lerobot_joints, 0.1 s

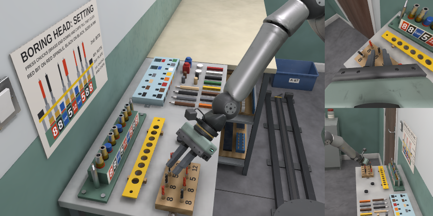R joints 4 42 36 106 3 -8 -34, 627 319 910, 55 54 -64, 70 -71 0, 21. Torso joints 481. Base. Camera 527 861 1515, 19 -79 -59, -97 -22 -2
{"j1.pos": 3.9, "j2.pos": 42.1, "j3.pos": 35.9, "j4.pos": 105.8, "j5.pos": 3.4, "j6.pos": -7.9, "j7.pos": -34.1, "grip.pos": 19, "t1.pos": 481.2, "forward.pos": 0.0, "left.pos": 0.0, "turn_left.pos": 0.0}

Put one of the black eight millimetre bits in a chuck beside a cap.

{"j1.pos": 3.0, "j2.pos": 43.6, "j3.pos": 35.1, "j4.pos": 104.8, "j5.pos": 3.3, "j6.pos": -8.5, "j7.pos": -34.3, "grip.pos": 19, "t1.pos": 481.2, "forward.pos": 0.0, "left.pos": 0.2, "turn_left.pos": 0.0}
